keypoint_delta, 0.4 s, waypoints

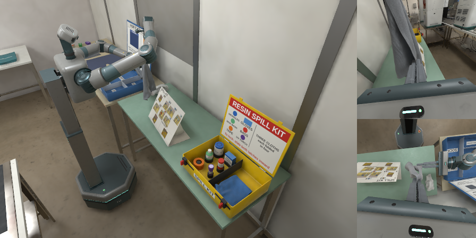R -276 730 1729, -16 99 4, -30 -9 95, 3. L -344 930 1738, 47 37 -80, -86 0 -51, 2. Base. Camera 2094, -2 63 78, 100 4 0

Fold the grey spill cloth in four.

R496502495500501498501499508 L494494505501507504493507500 B500500500
